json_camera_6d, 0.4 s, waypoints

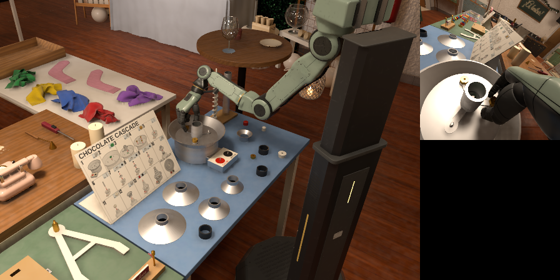R -96 -63 1849, 6 89 44, -83 29 -47, 17, tips 20 31 149, 20 82 151, 8 53 89, -13 48 79. Base. Camera 1113, 3 -83 -56
{"arm": {"position": [-0.096, -0.063, 1.849], "rotation": [0.547, 0.341, -0.764, -0.834, 0.293, -0.467], "gripper": 0.017, "thumb": [0.020, 0.031, 0.149], "index": [0.020, 0.082, 0.151], "middle": [0.008, 0.053, 0.089], "ring": [-0.013, 0.048, 0.079]}, "base": [0.000, 0.000, 0.000]}

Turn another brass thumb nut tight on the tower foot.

{"arm": {"position": [-0.108, -0.076, 1.870], "rotation": [0.547, 0.333, -0.768, -0.834, 0.293, -0.467], "gripper": 0.017, "thumb": [0.019, 0.030, 0.149], "index": [0.020, 0.081, 0.150], "middle": [0.008, 0.053, 0.090], "ring": [-0.013, 0.048, 0.079]}, "base": [0.000, 0.000, 0.001]}
